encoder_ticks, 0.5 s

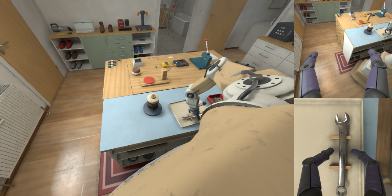R joints 54 63 -124 72 -41 -16 -45, 140 -623 878, -20 -38 -90, -88 47 0, 44, tips 0 -32 146, 0 29 147. L joints 79 111 -61 103 -61 52 153, 297 490 1346, 55 -66 -51, -73 -67 8, 126, tips 0 75 146, 0 -74 147. Torso joints 714. Base. Head -42 48. Camera 56 -27 1584, 50 -46 -74, -67 -74 1
2668,2770,639,2865,1585,1867,1534,44,0,-32,146,0,29,147,2951,3306,1357,3215,1352,2642,3791,126,0,75,146,0,-74,147,714,0,0,2048,1571,2599

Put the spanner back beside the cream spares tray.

2779,2884,660,3044,1461,1753,1509,50,0,-34,146,0,33,146,2951,3305,1357,3214,1352,2642,3791,126,0,75,146,0,-74,147,714,0,0,2048,1572,2599
